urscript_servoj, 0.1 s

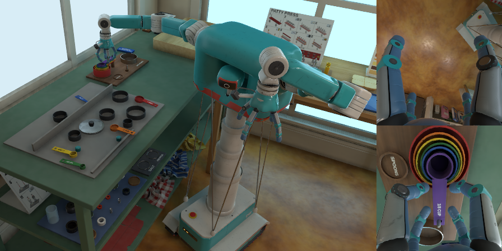R joints -22 78 26 66 80 -89 78, 208 -778 84, 1 0 -100, -38 -92 -1, 47, tips 0 -30 123, 30 0 123, 0 30 123, -30 0 123. L joints 88 80 -54 97 -72 113 -47, 422 370 366, 1 0 -100, 1 -100 0, 126, tips 0 73 123, 73 0 123, 0 -73 123, -73 0 123. Torso joints 476. Base. Camera 1219 820 987, -60 -55 -58, -71 70 7
servoj([-0.3902, 1.3681, 0.4572, 1.1554, 1.4019, -1.5598, 1.3534]) # right
rq_move(160) # right
set_thumb([0.000, -0.030, 0.123]) # right
set_index([0.030, 0.000, 0.123]) # right
set_middle([0.000, 0.030, 0.123]) # right
set_ring([-0.030, 0.000, 0.123]) # right
servoj([1.5429, 1.3960, -0.9407, 1.7014, -1.2505, 1.9648, -0.8164]) # left
rq_move(0) # left
set_thumb([0.000, 0.073, 0.123]) # left
set_index([0.073, 0.000, 0.123]) # left
set_middle([0.000, -0.073, 0.123]) # left
set_ring([-0.073, 0.000, 0.123]) # left
set_torso([0.476])
set_base([0.000, 0.000, 0.0000])

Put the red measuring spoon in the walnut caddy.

servoj([-0.4012, 1.3739, 0.4694, 1.1666, 1.4058, -1.5664, 1.3609]) # right
set_thumb([0.000, -0.031, 0.123]) # right
